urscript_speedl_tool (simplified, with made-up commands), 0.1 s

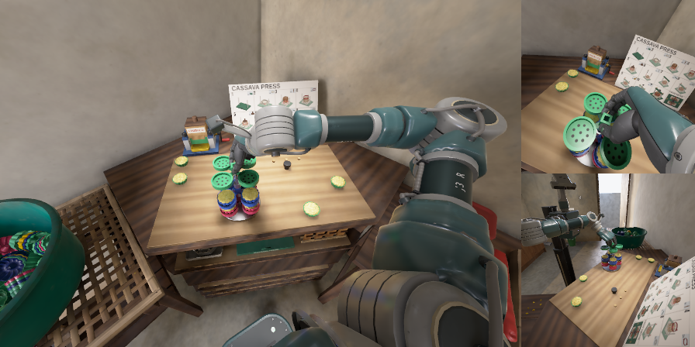R -75 348 363, -36 93 -4, -15 -1 99, 16, tips 15 31 124, 23 63 125, 7 62 125, -10 42 56, -22 42 51. Base. Head -28 46. Camera 554, 0 72 69, 100 0 0

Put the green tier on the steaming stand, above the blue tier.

speedl(in_tool([-0.019, 0.003, 0.033, 0.00, 0.00, 0.00]), a=5)
rq_move(252)
set_thumb([0.000, 0.000, 0.000])
set_index([0.000, 0.000, 0.000])
set_middle([0.000, 0.000, 0.000])
set_ring([0.000, 0.000, 0.000])
set_little([0.000, 0.000, 0.000])
set_base([0.000, 0.000, 0.00])
set_head([0.00, 0.00])
